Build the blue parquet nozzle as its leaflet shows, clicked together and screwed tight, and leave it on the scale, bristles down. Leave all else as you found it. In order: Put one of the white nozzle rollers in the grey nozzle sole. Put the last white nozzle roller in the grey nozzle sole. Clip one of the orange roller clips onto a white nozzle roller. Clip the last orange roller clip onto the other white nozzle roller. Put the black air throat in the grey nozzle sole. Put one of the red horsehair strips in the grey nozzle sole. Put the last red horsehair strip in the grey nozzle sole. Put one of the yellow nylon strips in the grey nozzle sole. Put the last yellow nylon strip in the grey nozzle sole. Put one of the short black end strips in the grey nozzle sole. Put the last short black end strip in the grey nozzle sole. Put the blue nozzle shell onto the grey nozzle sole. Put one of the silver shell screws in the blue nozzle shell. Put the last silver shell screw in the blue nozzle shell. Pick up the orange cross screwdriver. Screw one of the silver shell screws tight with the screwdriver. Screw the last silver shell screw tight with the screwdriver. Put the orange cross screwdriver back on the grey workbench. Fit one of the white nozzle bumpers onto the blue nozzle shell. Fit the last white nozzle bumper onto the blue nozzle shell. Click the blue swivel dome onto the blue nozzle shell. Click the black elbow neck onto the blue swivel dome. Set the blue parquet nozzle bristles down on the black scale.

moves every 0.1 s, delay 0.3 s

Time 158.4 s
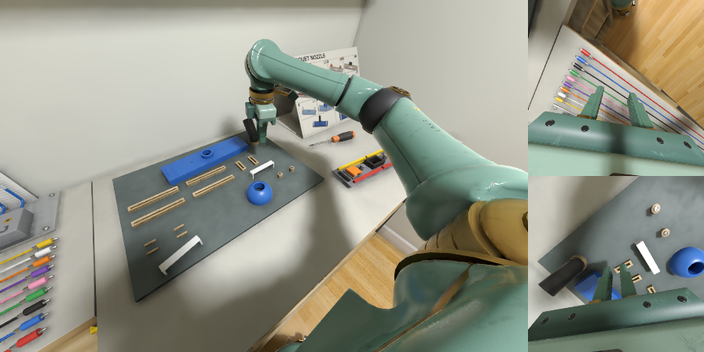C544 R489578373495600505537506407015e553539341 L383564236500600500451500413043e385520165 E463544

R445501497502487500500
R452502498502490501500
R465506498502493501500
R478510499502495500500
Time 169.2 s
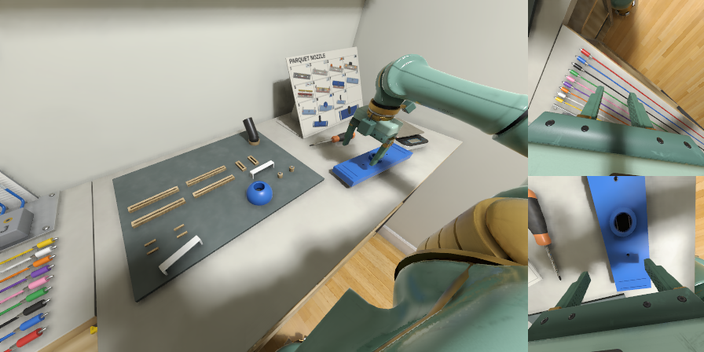C544 R567582362497600507553507415096e618538306 L383564237500600500451500413043e385520165 E463544

R443500489498496500500
R443500489498496499500
R444500489498497499500e461498532
R447500490498497500500
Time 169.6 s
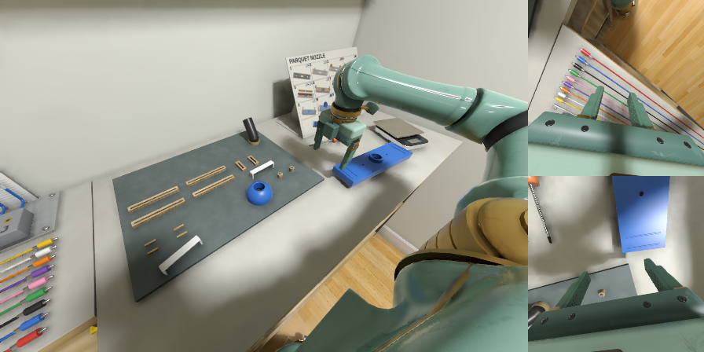C544 R542583356499600504557504418096e606538320 L383564237500600500451500413043e385520165 E463544

R454501491499497500500
R462505491499498500500
R474509494
R484512497
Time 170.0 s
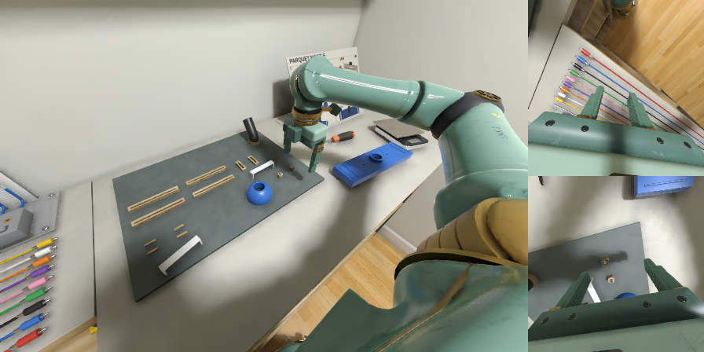C544 R520583352500600501560500420096e589537332 L383564236500600500451500413043e385520165 E463544

R493510499500499501500
R498507499
hold
hold
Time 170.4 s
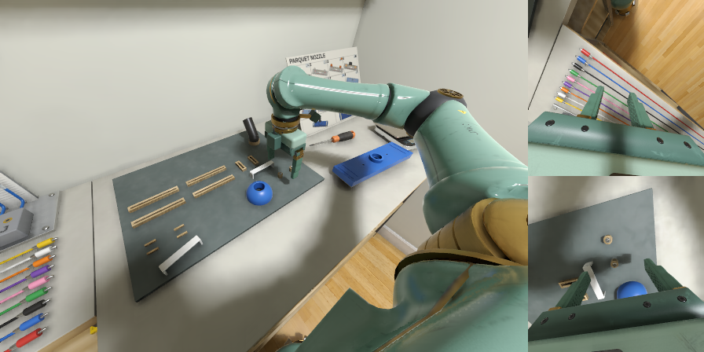C544 R512587350501600500561500421096e582539335 L383564236500600500451500413043e385520165 E463544

hold
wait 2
R501500500500500500460
R501500500500500500460
R501499500500500500460
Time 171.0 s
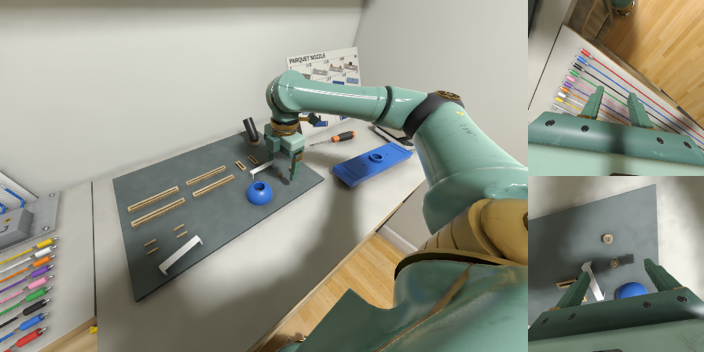C544 R512588350500600500561500421096e583539335 L383564236500600500451500413043e385520165 E463544

R500499499500500500460
R500499499500500500473
hold
hold
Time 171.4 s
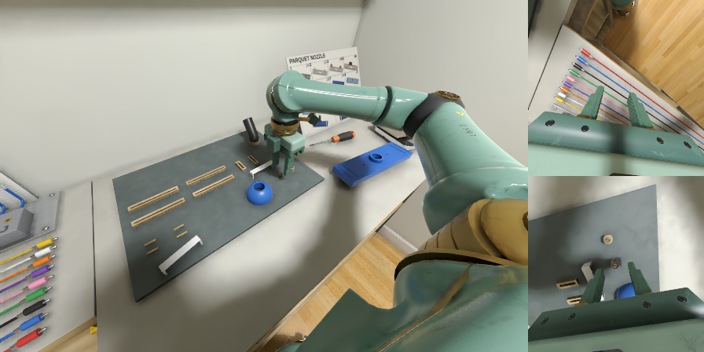C544 R512588350500600500561500421026e583539335 L383564236500600500451500413043e385520165 E463544

hold
R500503500
R500509502
R500513502
R500513501
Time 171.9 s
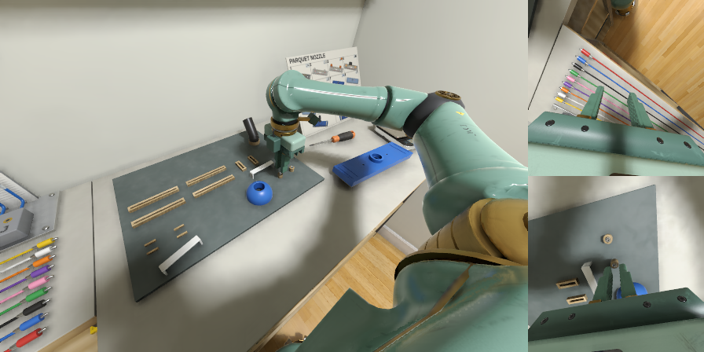C544 R512589350500600500561500421014e583540335 L383564236500600500451500413043e385520165 E463544

R500509499
R500504499
hold
hold
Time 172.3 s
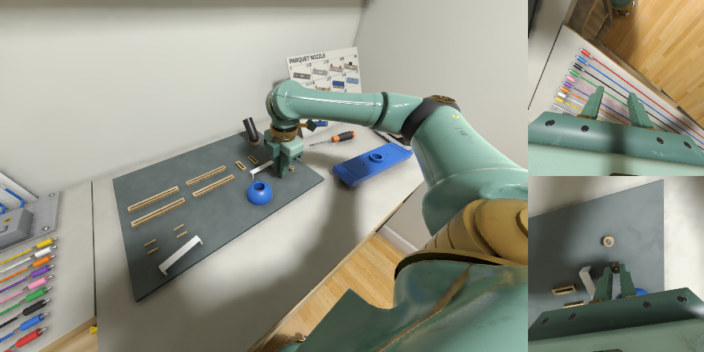C544 R512593351500600500562500421014e582542335 L383564236500600500451500413043e385520165 E463544

R500502499500500500486
hold
hold
hold
hold
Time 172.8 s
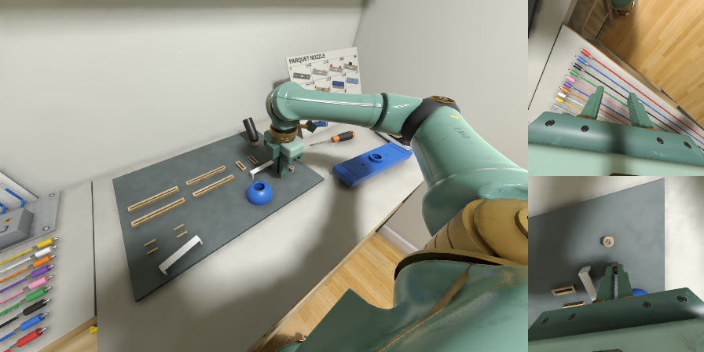C544 R512593351500600501561501421008e583542335 L383564236500600500451500413043e385520165 E463544

hold
R501493500
R504483500
R518476502500501500500
R536478503500503500500
R551485505499504500500
R559491506499504499500
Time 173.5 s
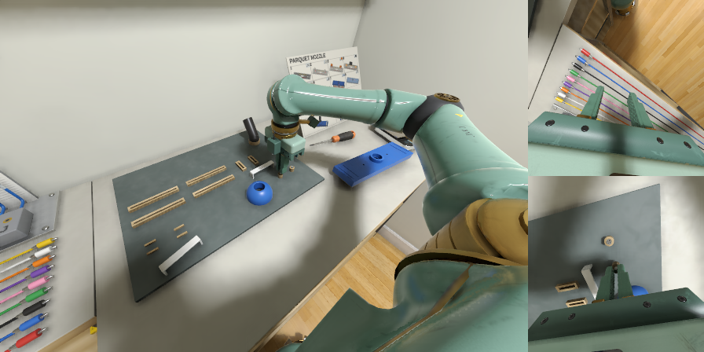C544 R515588351500600501561501421008e585539334 L383564236500600500451500413043e385520165 E463544

R563496507500504499500
R564498506500504499500
R565499507500504499500
R563499507500504499500
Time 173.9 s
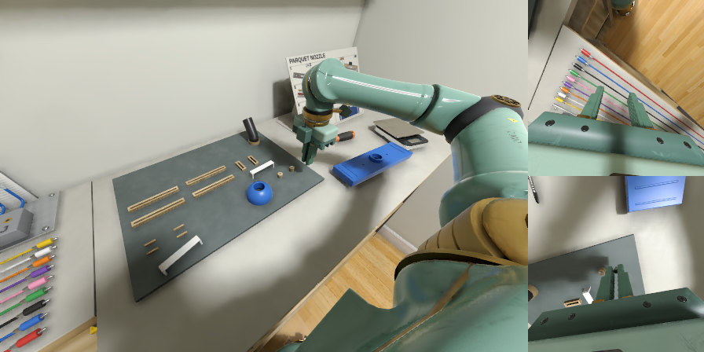C544 R538583354500600500556500417008e603538322 L383564236500600500451500413043e385520165 E463544

R558500506500504500500
R551500505500503500500
R541500504500502499500e512503482
R531501503500502499500e507503488
